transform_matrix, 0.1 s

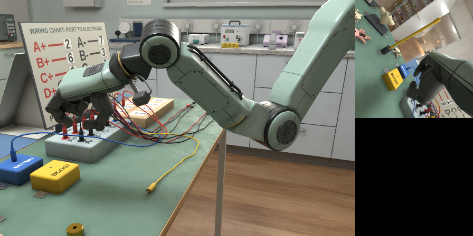R 641 358 864, 38 -27 -88, 88 40 26, 8, tips 22 37 129, 24 75 130, 8 53 89, -13 48 80. Base. Camera 235 881 1084, 31 -90 -30, -94 -33 1
matrix: -0.281 0.880 0.382 0.641 0.878 0.397 -0.269 0.358 -0.388 0.259 -0.884 0.864; gripper: 0.008; thumb: 0.022 0.037 0.129; index: 0.024 0.075 0.130; middle: 0.008 0.053 0.089; ring: -0.013 0.048 0.080
base: 0.000 0.000 0.000

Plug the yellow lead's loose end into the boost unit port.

matrix: -0.194 0.942 0.274 0.605 0.966 0.232 -0.116 0.349 -0.172 0.242 -0.955 0.862; thumb: 0.022 0.038 0.129; index: 0.024 0.075 0.131
